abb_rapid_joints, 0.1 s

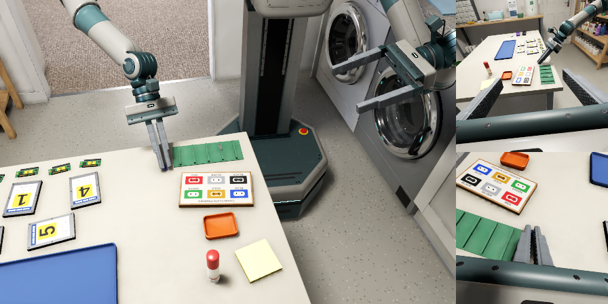R joints 18 81 -41 122 -138 39 42, 568 -436 17, 67 16 -73, 24 -97 0, 7. L joints 39 22 -19 111 -90 77 -29, 579 8 232, 7 -95 -31, -100 -9 4, 128. Torso joints 660. Camera 1232 -356 736, -69 9 -72, 12 99 1
T_ROB_R: MoveAbsJ [18.1,80.6,-40.6,122.0,-138.0,39.2,41.6], vmax, fine, tool0;
T_ROB_R: g_MoveTo 6.9;
T_ROB_L: MoveAbsJ [39.1,21.7,-19.3,111.5,-89.5,77.5,-28.8], vmax, fine, tool0;
T_ROB_L: g_MoveTo 128.0;
Set_torso [660.1];

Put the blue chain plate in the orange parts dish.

T_ROB_R: MoveAbsJ [12.0,84.5,-39.6,127.7,-147.8,40.0,54.9], vmax, fine, tool0;
T_ROB_R: g_MoveTo 8.4;
T_ROB_L: MoveAbsJ [39.2,21.7,-19.3,111.5,-89.6,77.5,-28.7], vmax, fine, tool0;
